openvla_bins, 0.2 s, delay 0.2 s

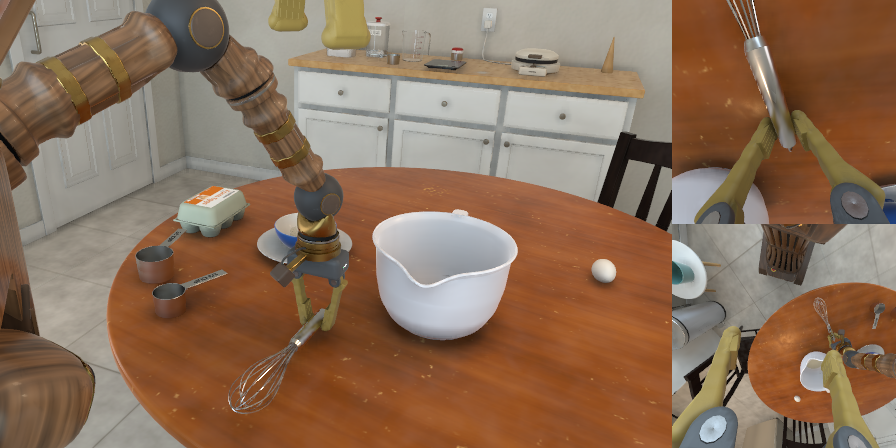R -16 -144 408, -2 91 40, -39 -38 84, 100. L -30 151 928, -2 91 41, -92 -18 34, 19. Camera 553, 3 -91 -41

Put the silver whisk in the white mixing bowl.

128 128 128 128 128 128 255 133 99 123 134 127 123 0
